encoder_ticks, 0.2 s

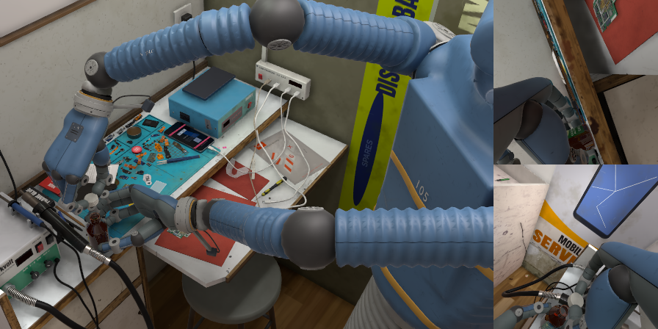R joints 116 -13 -33 66 -98 58 85, 866 -232 248, -1 -1 -100, 68 73 -1, 12, tips 30 48 176, 32 100 179, 11 73 101, -19 69 90. L joints 84 -14 48 64 -2 53 -132, 854 -235 112, 94 23 -26, -24 97 1, 44, tips 27 -38 198, 37 -108 200, 7 -108 199, -21 -105 193. Torso joints 341. Camera 729 769 1240, -18 -72 -67, -98 21 3
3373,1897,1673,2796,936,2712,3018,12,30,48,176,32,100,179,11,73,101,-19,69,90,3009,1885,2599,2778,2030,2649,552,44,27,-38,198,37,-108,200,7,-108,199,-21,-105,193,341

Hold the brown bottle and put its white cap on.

3364,1901,1678,2797,945,2704,3004,0,31,55,173,33,92,176,11,73,101,-19,69,90,3009,1884,2598,2777,2029,2649,552,29,28,-71,189,37,-89,195,7,-100,196,-22,-101,192,341
